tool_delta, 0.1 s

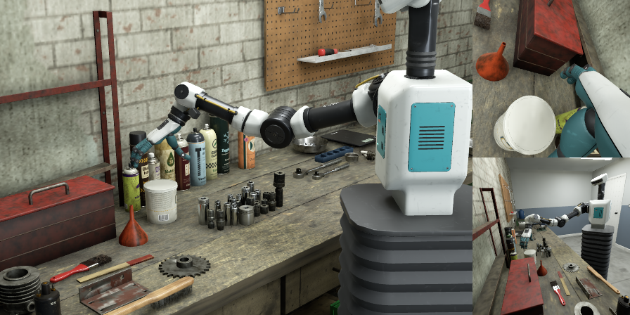R -233 608 1962, 2 100 0, -94 2 -33, 96, tips 15 -36 107, 21 129 108, 4 129 109, -13 130 106, -30 122 87. Camera 783, 0 29 96, 100 2 0

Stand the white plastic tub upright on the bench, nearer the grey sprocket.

R500502536500500500500t500504504i500494505m500496503r500494505l501497503
